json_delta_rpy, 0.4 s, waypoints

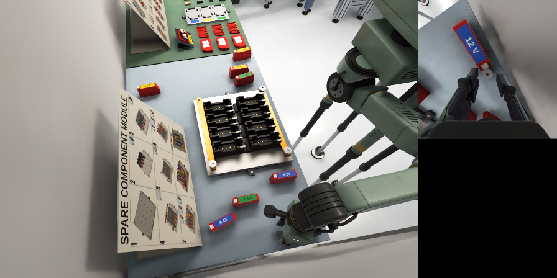R 592 412 910, 5 8 -100, 50 86 9, 37. Base. Camera 805 451 1596, -8 -48 -87, -98 19 -2

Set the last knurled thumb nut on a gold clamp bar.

{"arm": {"position": {"x": 1.2, "y": 1.9, "z": -28.4}, "rotation": {"roll": 0.0, "pitch": -0.1, "yaw": 0.0}}}
